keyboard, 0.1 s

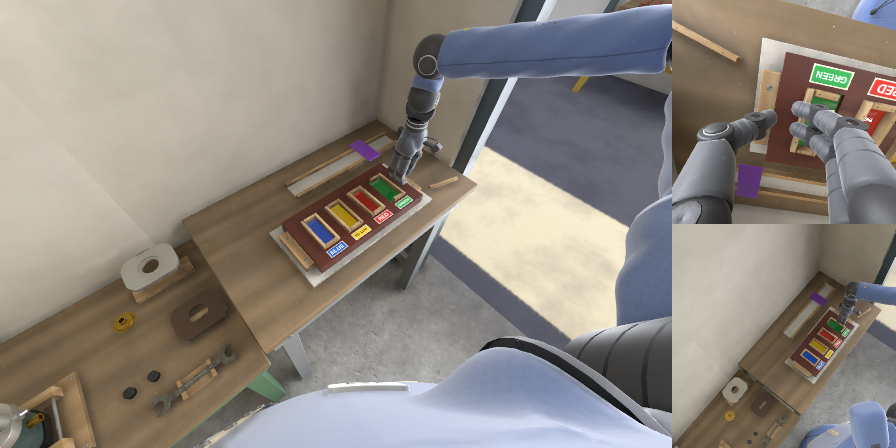R 219 652 687, 0 100 1, -67 1 -74, 17, tips 0 -21 177, 15 19 178, -15 19 178. Base. Head -13 53. Camera 742, 0 80 60, 100 0 0

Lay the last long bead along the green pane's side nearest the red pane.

> d20 r1 w4 i1 q8 z4 index 0 -2 0 middle 0 -1 0
